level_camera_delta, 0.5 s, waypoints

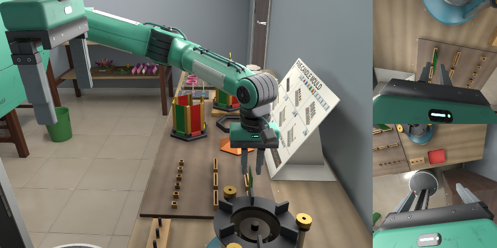R -164 142 374, 0 100 0, -7 0 -100, 110. L 148 448 620, 0 100 -1, -100 1 8, 24. Base. Camera 575, -2 45 89, 100 3 0

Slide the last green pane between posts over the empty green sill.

R500500500 L499518500500500500481 B500500500
